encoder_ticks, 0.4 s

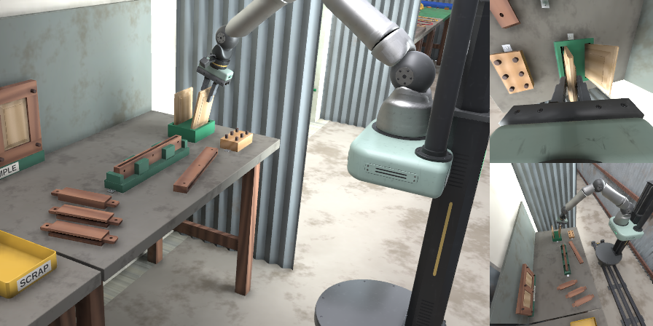R joints 11 51 5 81 -2 30 83, 717 -89 151, 32 0 -95, 95 0 32, 19. Torso joints 479. Base. Camera -182 1504 690, 39 -83 -39, -89 -44 6
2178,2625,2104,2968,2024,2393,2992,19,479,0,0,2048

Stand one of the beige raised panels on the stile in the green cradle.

2185,2562,2106,3043,2030,2376,2986,0,479,0,0,2048
